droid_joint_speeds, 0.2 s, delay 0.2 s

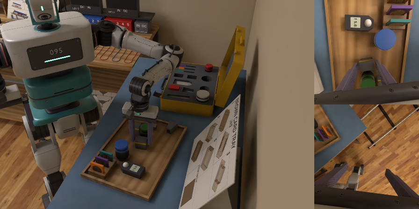R joints 118 57 -97 118 -69 97 -118, 372 -236 219, 0 0 -100, 0 -100 0, 128. L joints 73 46 -75 106 79 -96 15, 446 210 50, 0 0 -100, -68 -73 0, 58. Torso joints 373. Base. Camera 1299 -187 934, -70 38 -60, 48 88 0

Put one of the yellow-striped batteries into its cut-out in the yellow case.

[0.00, 0.00, 0.00, 0.00, 0.00, 0.00, 0.00, 0.00, -0.01, 0.02, 0.01, 0.03, -0.01, 0.02, 0.01, 0.86, 0.000, 0.000, 0.000, 0.00]
